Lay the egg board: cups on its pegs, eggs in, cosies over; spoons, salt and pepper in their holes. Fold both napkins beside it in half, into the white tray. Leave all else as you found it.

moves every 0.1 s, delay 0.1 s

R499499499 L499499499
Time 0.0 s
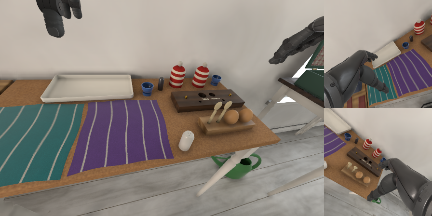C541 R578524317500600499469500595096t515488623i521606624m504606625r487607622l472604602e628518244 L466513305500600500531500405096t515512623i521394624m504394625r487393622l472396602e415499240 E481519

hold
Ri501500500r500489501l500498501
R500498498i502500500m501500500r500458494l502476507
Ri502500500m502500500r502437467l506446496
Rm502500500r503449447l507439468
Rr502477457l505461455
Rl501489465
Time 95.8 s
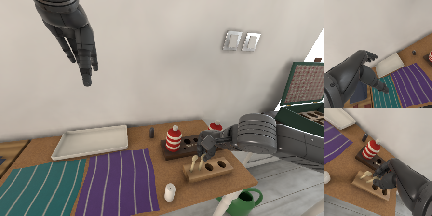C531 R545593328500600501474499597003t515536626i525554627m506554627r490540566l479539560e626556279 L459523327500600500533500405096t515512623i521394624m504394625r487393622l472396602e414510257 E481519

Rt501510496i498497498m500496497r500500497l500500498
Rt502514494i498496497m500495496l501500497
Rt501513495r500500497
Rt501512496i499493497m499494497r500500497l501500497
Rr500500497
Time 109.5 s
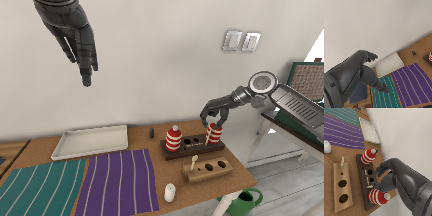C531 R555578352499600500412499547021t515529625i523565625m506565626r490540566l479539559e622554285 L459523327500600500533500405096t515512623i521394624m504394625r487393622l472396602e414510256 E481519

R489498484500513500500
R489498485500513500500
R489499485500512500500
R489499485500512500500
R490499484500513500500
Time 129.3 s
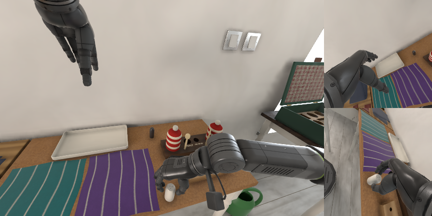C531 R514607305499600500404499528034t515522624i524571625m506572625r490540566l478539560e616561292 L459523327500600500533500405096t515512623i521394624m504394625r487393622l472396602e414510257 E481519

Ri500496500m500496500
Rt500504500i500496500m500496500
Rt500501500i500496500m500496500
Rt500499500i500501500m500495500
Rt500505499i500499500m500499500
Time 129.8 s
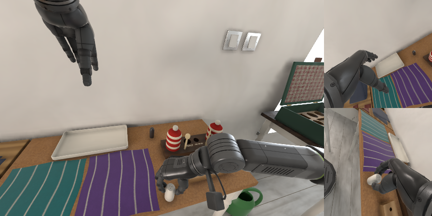C531 R514607305499600500404499528028t515523625i524566625m506566625r490540566l478539560e616561292 L459523327500600500533500405096t515512623i521394624m504394625r487393622l472396602e414510257 E481519

Rt500512497i499497499m500498498r500500497l501501498
Rt501513497i499496499m500498498
Rt500510498m500496498r500500497l501501497
Ri499495499m500494499r500500497
Rr500500497l500500498
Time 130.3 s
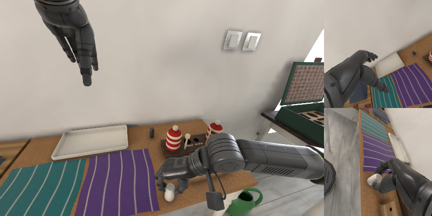C531 R514607305499600500404499528026t515526624i523567625m506567625r490540563l479540557e616561292 L459523327500600500533500405096t515512623i521394624m504394625r487393622l472396602e414510257 E481519

Rt501510498i500494499r500500497l500500498
Rr500500497l500500498
Rt501511498m500495498l500501498
R499495499t501512498r500501497l500501498
R499490499l500501498
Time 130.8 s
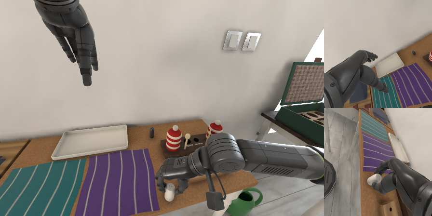C531 R514607305499600500404499528025t515525624i524566625m506566625r490540559l479540554e616561292 L459523327500600500533500405096t515512623i521394624m504394625r487393622l472396602e414510257 E481519

R499483499t501512497m499494498l500501498
R500478499500500499500r499501499
R500472499t501512497i499494498e499487502
R500467499
R500462499t501513496m500493497r500502499
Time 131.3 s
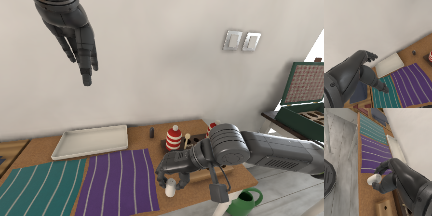C531 R515597306499600500404499528025t515526624i524566625m506566625r490542556l478542551e615557293 L459523327500600500533500405096t515512623i521394624m504394625r487393622l472396602e414510257 E481519

R500459500
R501458505500499499500
R503460509t501514497m500494498
R506465515500502499500
R508471519500505500500
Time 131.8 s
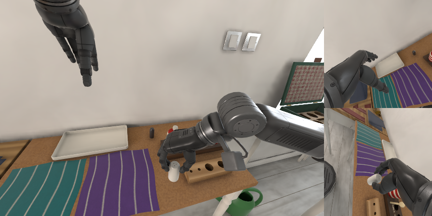C531 R516577309500600500404500528025t515526624i524566625m506566625r490543556l478542551e613551295 L459524327500600500533500405096t515512623i521394624m504394625r487393622l472396602e414510257 E481519

R509479523500509500500
R510485524500512500500
R511490528501514499500
R513493532501514499500
R514496535500514500500e502499498
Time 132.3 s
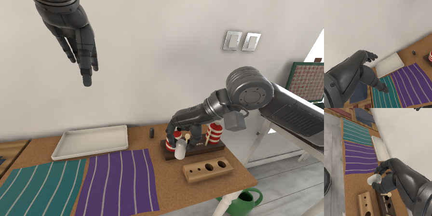C531 R521569321501600500411501545025t515526624i524566625m506566625r490543556l478542551e613550295 L459523327500600500533500405096t515512623i521394624m504394625r487393622l472396602e414510257 E481519

R515498536500514500500e502498498
R516498537501514500500
R515498537501514500500
R515497538501514500500
R515498536500513499500
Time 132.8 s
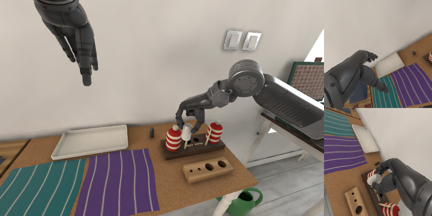C531 R529568340500600499424500565025t515526624i524566625m506566625r490543556l478542551e613549295 L459523327500600500533500405096t515512623i521394624m504394625r487393622l472396602e414510256 E481519

R515498536500513499500
R515498537501514500500
R514500535501514500500
R512503531501513500500
R508514521501508500500
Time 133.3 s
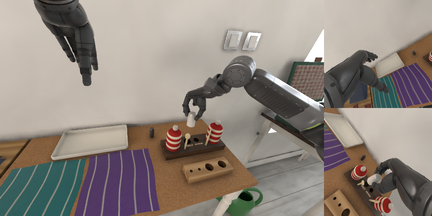C531 R537569359500600499441501581025t515526624i524566625m506566625r490543556l478542551e610549298 L459523327500600500533500405096t515512623i521394624m504394625r487393622l472396602e414510256 E481519

R505527511e503507498
R502536503e507509495
R501535500
R499531499
R499525499500501500500
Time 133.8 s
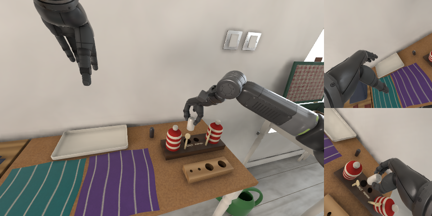C531 R539584364500600500445500583025t515526624i524566625m506566625r490543556l478542551e612554296 L459523327500600500533500405096t515512623i521394624m504394625r487393622l472396602e414510256 E481519

R499519498
R500514498
R499506499
R499502499
hold
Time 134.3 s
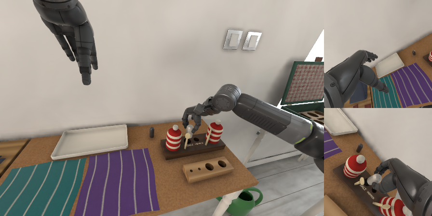C531 R539591364500600500446500584025t515526624i524566625m506566625r490543556l478542551e613555295 L459523327500600500533500405096t515512623i521394624m504394625r487393622l472396602e414510256 E481519

hold
hold
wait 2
R500501498
R500504498501500500500
R500507498
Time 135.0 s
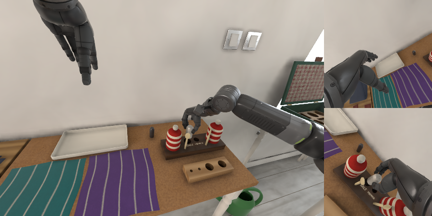C531 R539593363500600500446500584025t515526624i524566625m506566625r490543556l478542551e613556295 L459523327500600500533500405096t515512623i521394624m504394625r487393622l472396602e414510256 E481519

R500508498
R500508498501500501500
R500506498
R500503499
hold
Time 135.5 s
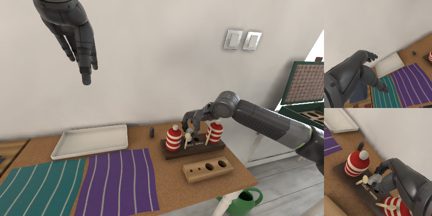C531 R539597363499600501446499584025t515526624i524566625m506566625r490543556l478542551e614557294 L459523327500600500533500405096t515512623i521394624m504394625r487393622l472396602e414510256 E481519

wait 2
R499499499
R499501499
R499503499t501513497i498493499
R499504499
R499504499
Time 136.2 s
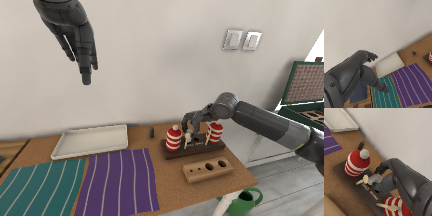C531 R539598363499600501446499584025t515526624i523566626m506566625r490543556l478542551e614558294 L459523327500600500533500405096t515512623i521394624m504394625r487393622l472396602e414510256 E481519

R499504498
R500504498
R500504499
R500504499
R499504499
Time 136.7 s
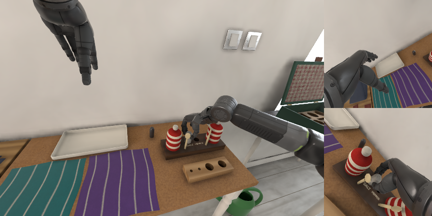C531 R539601363499600501446499584025t515526624i523566626m506566625r490543556l478542551e614559294 L459523327500600500533500405096t515512623i521394624m504394625r487393622l472396602e414510256 E481519

R499504499
R499504499
R500504499
R500504498
R500503499
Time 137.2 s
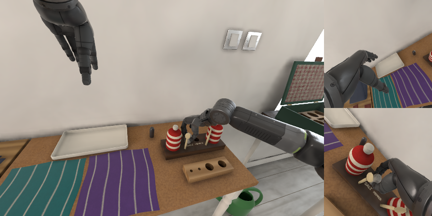C531 R539604363499600501446499584025t515526624i523566626m506566625r490543556l478542551e614559294 L459523327500600500533500405096t515512623i521394624m504394625r487393622l472396602e414510256 E481519

R499503499
R499503499
R499498499
hold
hold
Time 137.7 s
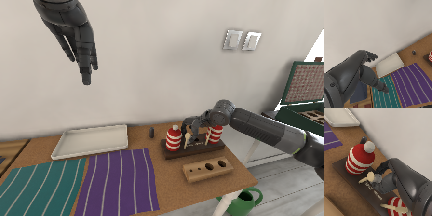C531 R539604364499600501446499584025t515526624i523566626m506566625r490543556l478542551e614560294 L459523327500600500533500405096t515512623i521394624m504394625r487393622l472396602e414510257 E481519

hold
hold
hold
Rt500509498i500495498m500496498
Rt500503500i500499500m500499500
Rt500499500i500501500m500501500
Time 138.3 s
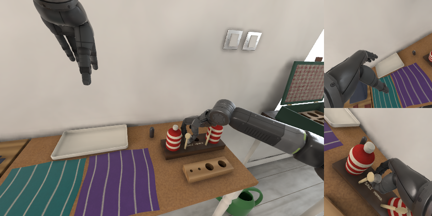C531 R539604363499600501446499584025t515525624i523566625m506566625r490543556l478542551e614560294 L459523327500600500533500405096t515512623i521394624m504394625r487393622l472396602e414510256 E481519

Rt500499500i499502500m500501500
Rt500498500i500502500m500502500
Rt500498500i500503500m500503500
Rt500494500i500508500m500506500r500499502l500499501
Rt500494500i500508500m500507500r500498504l501498503
